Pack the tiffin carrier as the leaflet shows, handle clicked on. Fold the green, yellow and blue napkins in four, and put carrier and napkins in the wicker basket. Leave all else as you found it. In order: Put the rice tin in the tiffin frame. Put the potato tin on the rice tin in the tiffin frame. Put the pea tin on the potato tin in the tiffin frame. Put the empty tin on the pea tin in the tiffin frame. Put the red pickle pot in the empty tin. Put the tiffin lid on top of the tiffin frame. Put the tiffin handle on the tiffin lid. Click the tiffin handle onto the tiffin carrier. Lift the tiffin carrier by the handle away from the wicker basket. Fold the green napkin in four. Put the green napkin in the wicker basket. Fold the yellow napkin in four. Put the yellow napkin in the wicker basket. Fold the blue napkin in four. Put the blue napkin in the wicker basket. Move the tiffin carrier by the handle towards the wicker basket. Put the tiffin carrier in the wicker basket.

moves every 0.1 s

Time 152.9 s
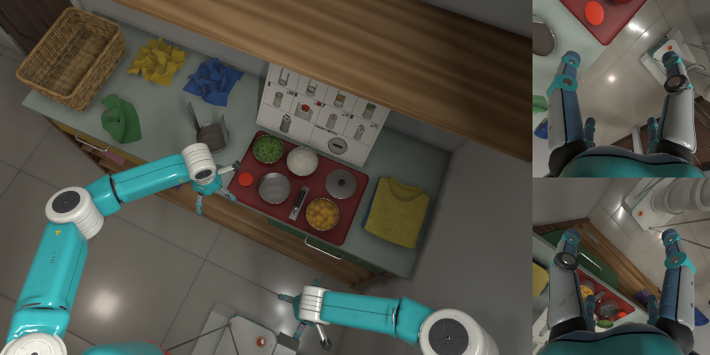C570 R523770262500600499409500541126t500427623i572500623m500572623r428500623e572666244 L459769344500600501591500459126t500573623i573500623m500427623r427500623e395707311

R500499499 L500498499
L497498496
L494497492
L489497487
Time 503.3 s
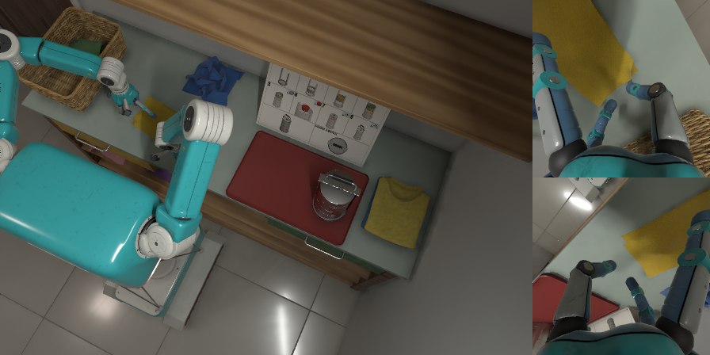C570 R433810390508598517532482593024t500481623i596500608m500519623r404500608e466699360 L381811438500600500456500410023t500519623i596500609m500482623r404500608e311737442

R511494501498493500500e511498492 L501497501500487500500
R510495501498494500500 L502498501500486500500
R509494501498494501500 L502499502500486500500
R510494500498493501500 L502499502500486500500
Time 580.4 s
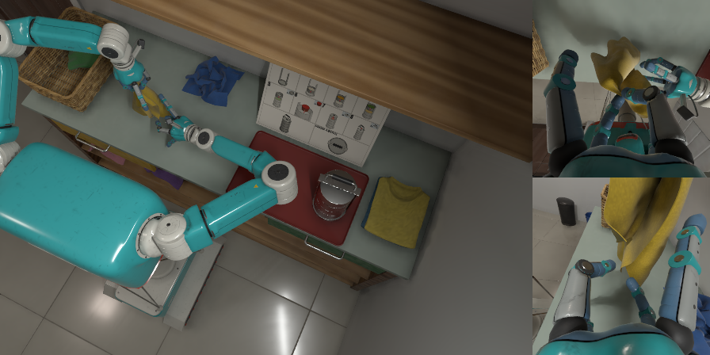C570 R412797416420530551560545567025t500480623i592500612m500519623r407500611e508757345 L402762425500600500592500539000t500510621i575500622m500497622r424500621e329707428

R490498505
R491499505
R493498504
R495498503
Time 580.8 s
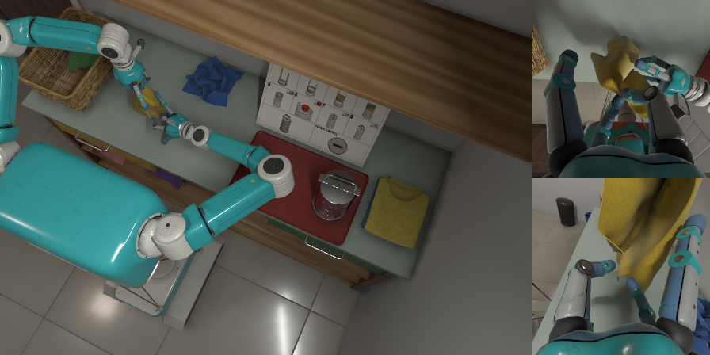C570 R408797418420530551560545567025t500480623i592500612m500519623r407500611e506756349 L402762425500600500592500539000t500510621i575500622m500497622r424500621e329707428

R496498501
R498499500
R499499500
hold
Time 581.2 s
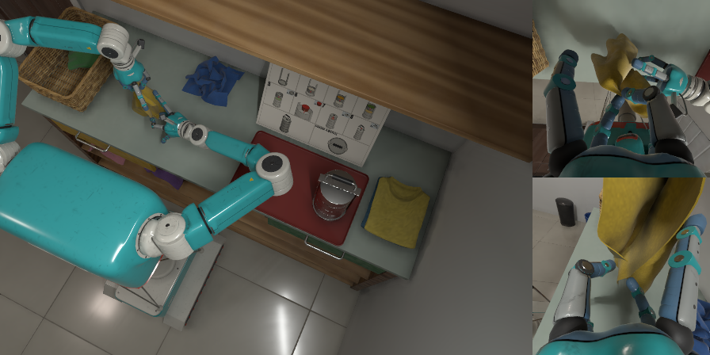C570 R407797419420530552560545567025t500480623i592500612m500519623r407500611e505756350 L402762425500600500592500539000t500510621i575500622m500497622r424500621e329707428

hold
hold
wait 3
Rt500505500m500495500r497500497
hold
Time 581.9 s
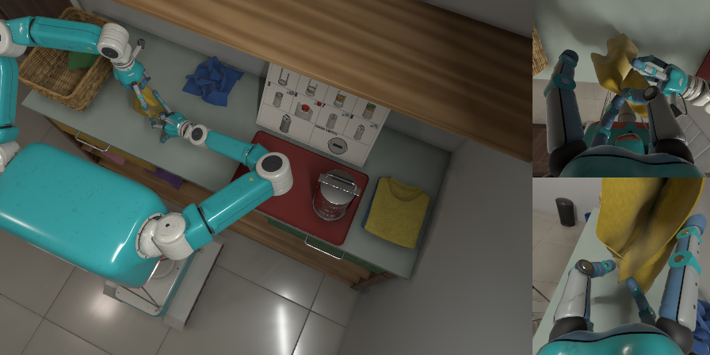C570 R407797419420530552560545567024t500481623i592500612m500519623r407500611e505756350 L402762425500600500592500539000t500510621i575500622m500497622r424500621e329707428

Rm500495500
Rt500505500m500494500
Rt500504500m500495500
Rt500505500m500494500
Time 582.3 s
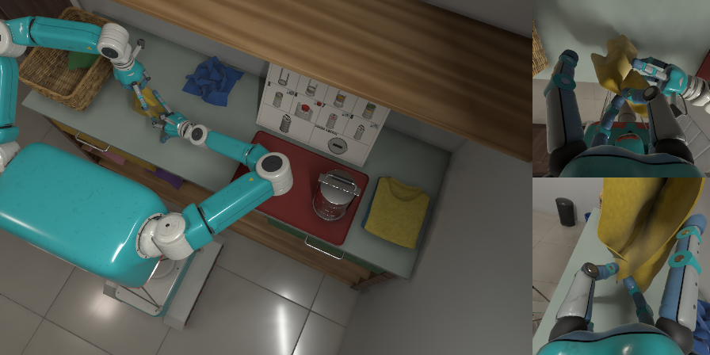C570 R407797419420530552560545567012t500487623i592500612m500513624r407500611e505756350 L402762425500600500592500539000t500510621i575500622m500497622r424500621e329707428

Rt500505500m500494499
Rt500505500m500494499
Rt500505500m500494500
Rt500505500m500495500
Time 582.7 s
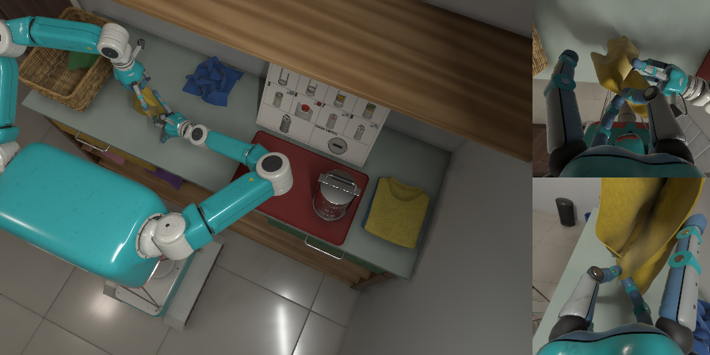C570 R407797419420530552560545567000t500493623i592500612m500507623r407500611e505756350 L402762425500600500592500539000t500510621i575500622m500497622r424500621e329707428

Rt500505500m500494502
Rt500506500m500493501
Rt500507499m500492500
Rt500509495m500485493r497500497
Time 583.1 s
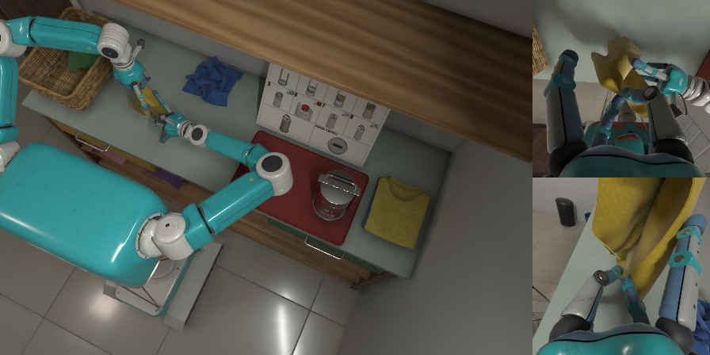C570 R407797419420530552560545567000t500495626i592500612m500506628r407500611e505756350 L402762425500600500592500539000t500510621i575500622m500497622r424500621e329707428

Rt500520486i502500499m500467479r499500499
Rt500529476i499500501m500455462r502500501
Rt500531474i496500503m500456459r504500503
Ri494500504m500458460r504500503
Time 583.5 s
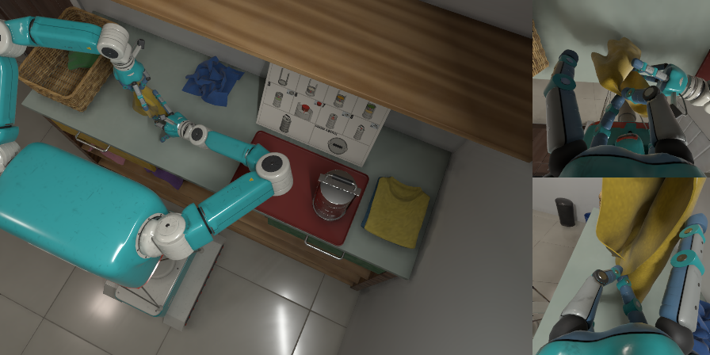C570 R407797419420530552560545566000t500494625i592500613m500500625r411500615e505756350 L402762425500600500592500539000t500510621i575500622m500497622r424500621e329707428

Ri494500504m500459461r503500502
Ri494500504m500459461
Ri494500504
Ri494500503r499500499
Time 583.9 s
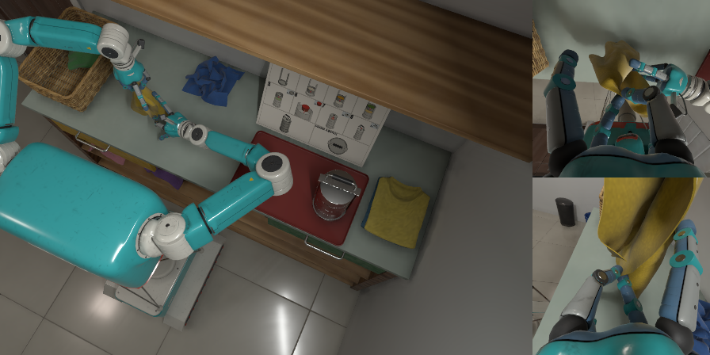C570 R407797419420530552560545566000t500494625i584500617m500501626r417500619e505756350 L402762425500600500592500539000t500510621i575500622m500497622r424500621e329707428

Ri495500503
Ri496500502m500457460
Ri496500502r497500498
hold
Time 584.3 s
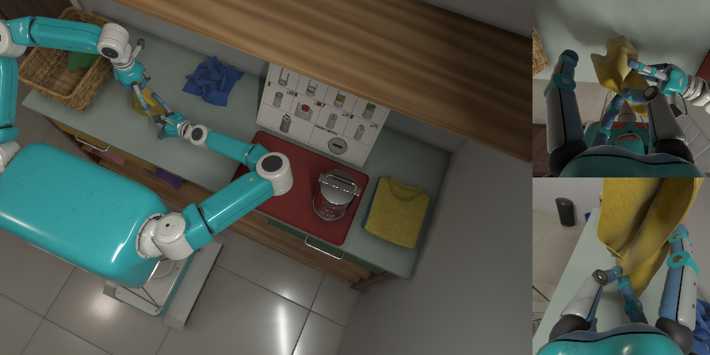C570 R407797419420530552560545567000t500494625i579500620m500501626r419500620e505756350 L402762425500600500592500539000t500510621i575500622m500497622r424500621e329707428

hold
R500498499500500499500i498500501 L499499499500499500500
R500497498500499498500i498500501 L498500499
R501496498500498497500 L496501500500498500500
